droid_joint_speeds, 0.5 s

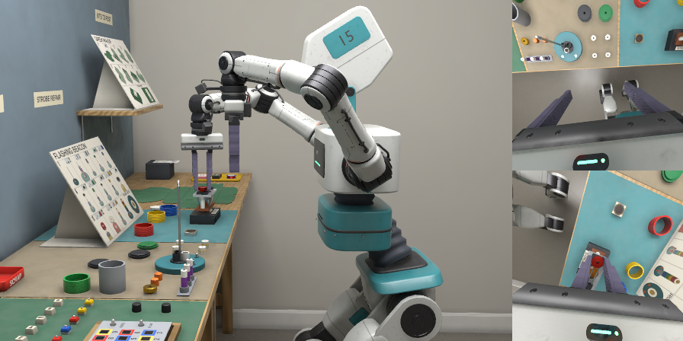R joints 126 27 -115 85 -58 87 133, 493 -149 122, 0 0 -100, 99 11 0, 29. L joints 147 36 -117 95 -46 98 -129, 396 193 242, 0 0 -100, 0 -100 0, 128. Torso joints 208. Base. Camera 414 1798 476, -5 -99 -15, -100 5 0

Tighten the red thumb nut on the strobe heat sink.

[0.06, -0.02, -0.10, 0.01, 0.07, -0.06, 0.44, 0.68, 0.00, 0.00, 0.00, 0.01, 0.00, 0.00, 0.00, 0.00, 0.002, 0.000, 0.000, 0.000]
